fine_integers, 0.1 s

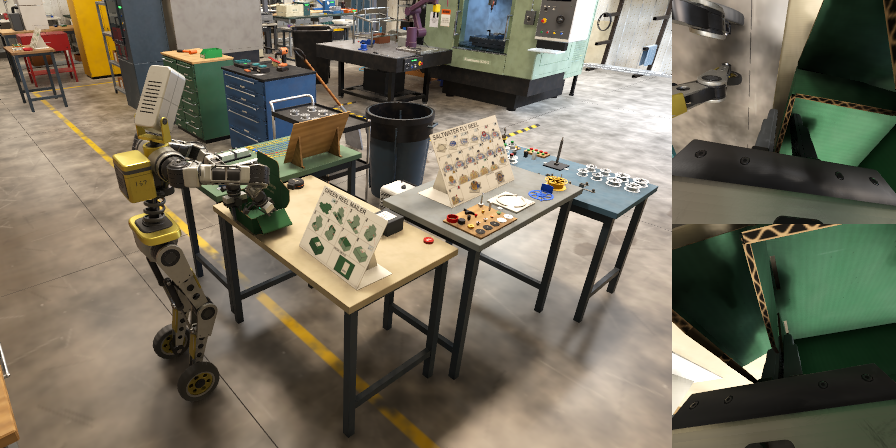R 477 -155 50, 45 2 -89, -5 100 0, 3. L 373 22 22, 0 -7 -100, 100 -1 0, 20. Base. Camera -488 -1926 1120, 53 70 -48, 80 -61 0
47712,-15469,5019,-739,26752,116,266,37267,2163,2219,21939,21806,-768,1959,0,0,0

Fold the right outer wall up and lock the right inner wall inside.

47499,-15426,4622,-833,26882,146,367,37269,2151,1931,21977,21794,-750,4397,8,-3,0
